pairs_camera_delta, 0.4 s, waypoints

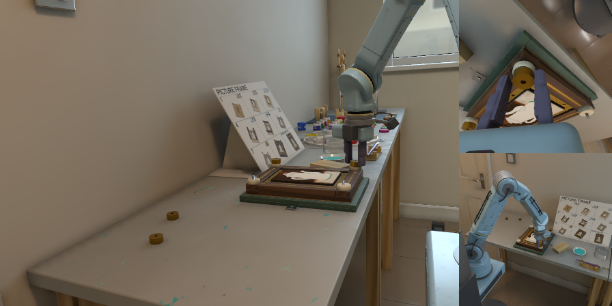R 324 19 952, 7 98 20, 47 14 -87, 32. Base. Camera 304, -7 -98 -20

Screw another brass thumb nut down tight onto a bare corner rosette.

position x=+8 y=-3 z=+11 rotation rx=-3.8 ry=-51.2 rz=-10.6 | base forward=+0 left=+0 turn_left=+0.0
